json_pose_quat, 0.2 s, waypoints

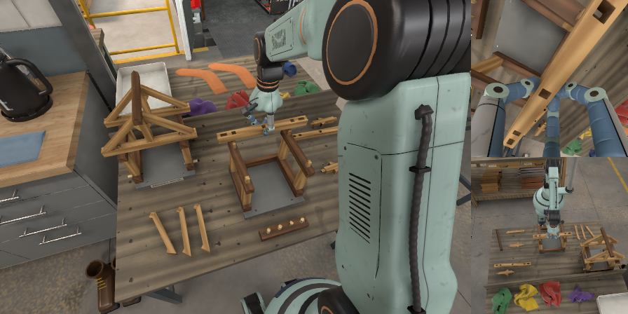R 498 -46 1025, -4 0 -100, 100 -1 -4, 17, tips 0 -23 147, 8 11 142, -7 11 142. Base. Head -17 53. Camera 43 188 1526, 58 -18 -80, -30 -96 0
{"arm": {"position": [0.498, -0.046, 1.025], "rotation": [0.015, -0.709, -0.705, 0.016], "gripper": 0.017, "thumb": [0.000, -0.023, 0.147], "index": [0.008, 0.011, 0.142], "middle": [-0.007, 0.011, 0.142]}, "base": [0.000, 0.000, 0.000], "head": [-0.300, 0.920]}

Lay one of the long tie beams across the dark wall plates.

{"arm": {"position": [0.497, -0.046, 1.019], "rotation": [0.017, -0.709, -0.705, 0.018], "gripper": 0.003, "thumb": [0.000, -0.004, 0.138], "index": [0.002, -0.001, 0.136], "middle": [-0.001, -0.001, 0.136]}, "head": [-0.299, 0.920]}
